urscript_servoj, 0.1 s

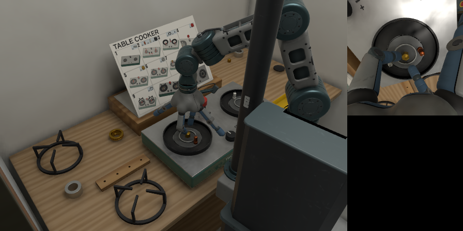R joints -40 -84 17 110 1 54 -73, -9 407 133, 1 0 -100, -96 -27 -1, 28, tips 0 -24 157, 124 0 138, 0 23 157, -124 0 138. Torso joints 584. Base. Camera -613 -91 832, 56 52 -64, 67 -74 -2
servoj([-0.6918, -1.4626, 0.2896, 1.9210, 0.0096, 0.9353, -1.2696])
rq_move(211)
set_thumb([0.000, -0.024, 0.157])
set_index([0.124, 0.000, 0.138])
set_middle([0.000, 0.023, 0.157])
set_ring([-0.124, 0.000, 0.138])
set_torso([0.584])
set_base([0.000, 0.000, 0.0000])

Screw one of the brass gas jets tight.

servoj([-0.6860, -1.4681, 0.3338, 1.9467, 0.0087, 0.8641, -1.2673])
rq_move(210)
set_index([0.123, 0.000, 0.138])
set_middle([0.000, 0.024, 0.157])
set_base([0.000, 0.000, -0.0004])
